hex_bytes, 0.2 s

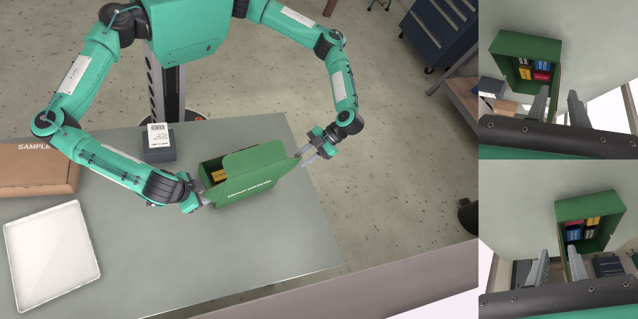R 36 863 375, 55 79 27, -43 -1 90, 30. L 376 864 543, -55 79 -28, 44 -2 -90, 30. Base. Camera 1058, 15 85 51, 99 -17 0

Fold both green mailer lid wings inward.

7A980A87E80A8057F6BAC7AF80C87C800800800B9F800800800
